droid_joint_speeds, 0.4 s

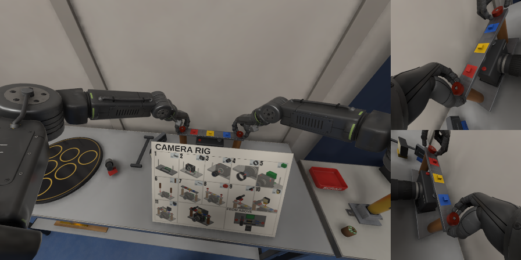R joints 94 35 -112 80 94 -35 4, 625 -129 949, -2 -2 -100, 76 65 -3, 33, tips 13 17 104, 20 62 105, 5 62 105, -8 34 55, -18 32 49. L joints 97 33 -117 84 79 -35 32, 625 122 949, -1 2 -100, -88 47 2, 32, tips 13 -17 105, 20 -62 106, 5 -62 105, -8 -34 55, -18 -33 50. Torso joints 755. Base. Camera 136 9 1429, 71 8 -70, 11 -99 0

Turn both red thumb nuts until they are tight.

[-0.30, -0.28, 0.55, -0.82, 0.70, -0.95, -1.94, 0.71, 0.000, 0.015, 0.000, 0.000, -0.003, 0.000, 0.000, -0.019, 0.000, 0.000, 0.000, 0.000, 0.000, 0.000, 0.000, -0.02, -0.23, 0.05, 0.04, -0.41, -0.84, 1.51, 0.72, 0.000, -0.018, 0.000, 0.001, 0.004, -0.002, 0.000, 0.000, 0.001, 0.000, 0.000, 0.000, 0.000, 0.000, 0.000, -0.001, 0.000, 0.000, 0.000]
